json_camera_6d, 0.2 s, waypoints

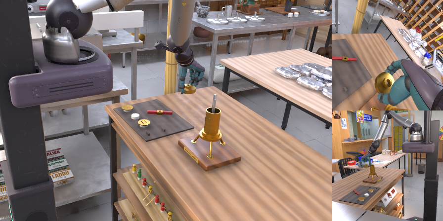R 85 -91 1353, -5 89 45, 58 -35 74, 56, tips 15 10 124, 24 81 125, 7 81 125, -10 42 56, -22 41 51. Base. Camera 750, 5 -89 -45
{"arm": {"position": [0.085, -0.091, 1.353], "rotation": [-0.816, -0.296, 0.497, 0.577, -0.348, 0.739], "gripper": 0.056, "thumb": [0.015, 0.010, 0.124], "index": [0.024, 0.081, 0.125], "middle": [0.007, 0.081, 0.125], "ring": [-0.010, 0.042, 0.056], "little": [-0.022, 0.041, 0.051]}, "base": [0.000, 0.000, 0.000]}

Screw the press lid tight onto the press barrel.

{"arm": {"position": [0.145, -0.103, 1.257], "rotation": [-0.966, -0.155, 0.208, 0.256, -0.429, 0.866], "gripper": 0.042, "thumb": [0.016, 0.028, 0.122], "index": [0.023, 0.071, 0.124], "middle": [0.007, 0.071, 0.123], "ring": [-0.010, 0.042, 0.056], "little": [-0.021, 0.041, 0.051]}, "base": [0.000, 0.000, 0.000]}
